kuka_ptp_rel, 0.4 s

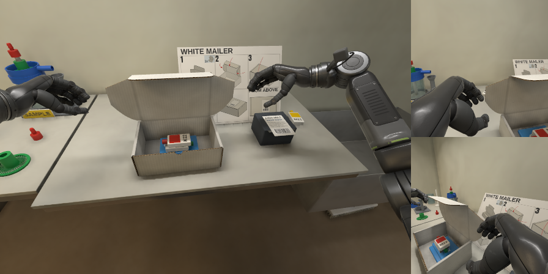R joints 79 43 -34 62 111 -74 -11, 639 -247 207, -9 71 -69, 84 43 34, 59, tips 15 10 125, 21 84 126, 4 83 126, -12 85 122, -28 85 109. L joints 110 67 -92 104 73 -27 68, 620 234 216, 36 -64 -68, -93 -16 -34, 28, tips 15 -27 123, 21 -69 125, 4 -70 125, -13 -70 121, -27 -73 109. Torso joints 178. Base. Head -8 31. Camera 169 -13 468, 75 -12 -65, -14 -99 2

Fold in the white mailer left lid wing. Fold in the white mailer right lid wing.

R: PTP_REL {A1 2.55, A2 -1.87, A3 -2.72, A4 -2.37, A5 -3.40, A6 3.65, A7 12.17}
R: GRIP(46.3)
R: SET_thumb({thumb_x 0.0, thumb_y 3.1, thumb_z 0.0})
R: SET_index({index_x -0.1, index_y -7.8, index_z 0.1})
R: SET_middle({middle_x 0.0, middle_y -6.1, middle_z 0.0})
R: SET_ring({ring_x 0.0, ring_y -6.5, ring_z 0.0})
R: SET_little({little_x -0.1, little_y -4.6, little_z -0.2})
L: PTP_REL {A1 -10.90, A2 -12.79, A3 15.82, A4 -26.88, A5 35.99, A6 -13.63, A7 -31.62}
L: GRIP(25.5)
L: SET_thumb({thumb_x -0.1, thumb_y 1.6, thumb_z 1.2})
L: SET_index({index_x 0.0, index_y 0.6, index_z 0.0})
L: SET_middle({middle_x 0.0, middle_y 1.8, middle_z -0.1})
L: SET_ring({ring_x 0.0, ring_y 1.4, ring_z -0.1})
L: SET_little({little_x 0.0, little_y 1.6, little_z 0.0})
SET_torso({t1 -0.9})
